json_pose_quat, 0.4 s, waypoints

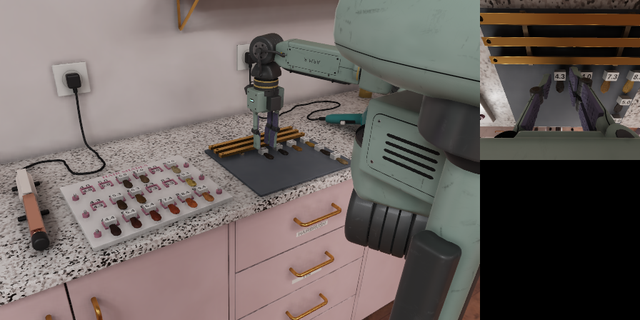R 750 -200 47, -1 0 -100, -5 -100 0, 32. Base. Camera 0 416 476, 73 -52 -45, -58 -82 1
{"arm": {"position": [0.750, -0.200, 0.047], "rotation": [0.002, -1.000, 0.027, 0.003], "gripper": 0.032}, "base": [0.000, 0.000, 0.000]}

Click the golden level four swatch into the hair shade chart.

{"arm": {"position": [0.750, -0.200, 0.033], "rotation": [0.001, -0.999, 0.032, -0.001]}}
